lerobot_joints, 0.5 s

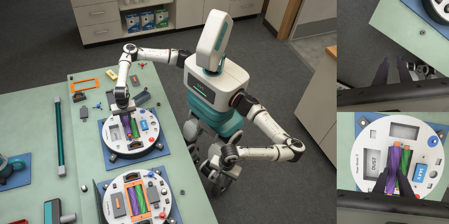R joints 102 42 -102 93 -81 86 -18, 497 -224 139, -1 0 -100, -92 40 0, 29. L joints 113 78 -97 111 100 -103 52, 382 399 207, 0 0 -100, 32 -95 0, 25. Torso joints 364. Base. Camera 948 705 1440, -41 -50 -77, -77 64 -1
{"right_j1.pos": 102.3, "right_j2.pos": 42.5, "right_j3.pos": -102.1, "right_j4.pos": 92.6, "right_j5.pos": -81.0, "right_j6.pos": 86.3, "right_j7.pos": -17.9, "right_grip.pos": 23, "left_j1.pos": 112.8, "left_j2.pos": 78.4, "left_j3.pos": -97.2, "left_j4.pos": 110.5, "left_j5.pos": 99.7, "left_j6.pos": -102.7, "left_j7.pos": 51.8, "left_grip.pos": 20, "t1.pos": 363.7, "forward.pos": 0.0, "left.pos": 0.0, "turn_left.pos": 0.0}

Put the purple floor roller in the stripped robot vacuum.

{"right_j1.pos": 101.0, "right_j2.pos": 42.0, "right_j3.pos": -102.3, "right_j4.pos": 92.7, "right_j5.pos": -81.9, "right_j6.pos": 84.8, "right_j7.pos": -17.2, "right_grip.pos": 0, "left_j1.pos": 112.9, "left_j2.pos": 78.4, "left_j3.pos": -97.2, "left_j4.pos": 110.5, "left_j5.pos": 99.8, "left_j6.pos": -102.7, "left_j7.pos": 51.8, "left_grip.pos": 20, "t1.pos": 363.7, "forward.pos": -0.2, "left.pos": 0.0, "turn_left.pos": 0.0}
